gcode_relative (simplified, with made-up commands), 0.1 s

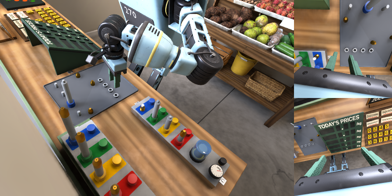R 438 -193 373, 0 0 -100, 0 -100 0, 110. L 455 270 123, 0 0 -100, -20 -98 0, 35. Base. Camera 739 676 575, -53 -43 -73, -72 68 12

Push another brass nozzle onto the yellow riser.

T2 G91 G1 X2.7 Y-21.1 Z-7.6
